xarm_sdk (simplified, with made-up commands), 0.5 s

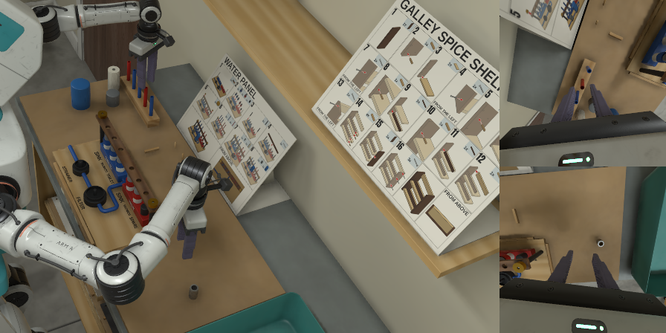R 452 -325 155, -1 0 -100, -21 -98 0, 48. L 616 320 148, 0 0 -100, -86 -50 0, 37. Base. Camera -77 -1211 1452, 44 57 -69, 87 -48 15
right.set_servo_cartesian([451.7, -325.3, 154.6, 180.0, 0.3, -12.1])
right.set_gripper_position(321)
left.set_servo_cartesian([615.9, 319.8, 148.3, 179.9, -0.2, -59.7])
left.set_gripper_position(246)
base.move(0.0, 0.0, 0.0)

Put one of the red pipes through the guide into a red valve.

right.set_servo_cartesian([458.4, -387.1, 92.7, 179.8, 0.0, 0.4])
left.set_servo_cartesian([615.9, 319.4, 148.4, 180.0, -0.3, -59.7])
base.move(-0.1, 0.0, 0.0)
